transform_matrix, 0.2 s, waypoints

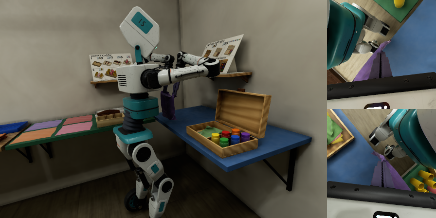R 266 -102 1055, -26 10 -96, -54 81 23, 2. L 292 74 1056, -28 -3 -96, 76 61 -23, 2. Base. Camera -398 -1081 1234, 49 84 -23, 85 -51 -8
right matrix: -0.798 -0.544 -0.259 0.266 -0.583 0.806 0.104 -0.102 0.152 0.234 -0.960 1.055; gripper: 0.002
left matrix: -0.594 0.756 -0.275 0.292 0.791 0.612 -0.026 0.074 0.149 -0.233 -0.961 1.056; gripper: 0.002
base: 0.000 0.000 0.000

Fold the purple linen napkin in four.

right matrix: -0.787 -0.528 -0.319 0.237 -0.584 0.805 0.109 -0.098 0.199 0.272 -0.941 1.056; gripper: 0.000
left matrix: -0.577 0.748 -0.328 0.264 0.794 0.607 -0.015 0.078 0.188 -0.269 -0.945 1.056; gripper: 0.000
